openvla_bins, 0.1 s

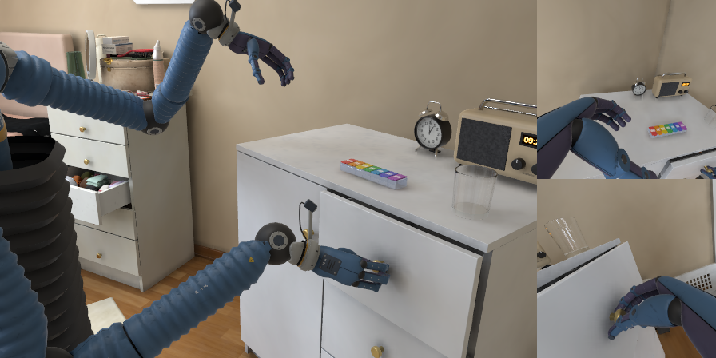R 232 191 1039, 73 22 65, 59 27 -76, 19, tips 14 23 145, 24 56 142, 6 57 142, -10 51 137. L 17 -256 1215, 45 86 -25, -71 18 -68, 87, tips 15 10 143, 23 -91 142, 6 -92 142, -10 -92 137. Camera 593, 0 -94 -33

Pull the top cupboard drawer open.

118 131 121 128 128 128 8 128 128 128 128 128 128 128 128 128 128 128 128 133 138 113 131 129 131 152 128 128 128 128 131 128 128 131 128 128 131 128
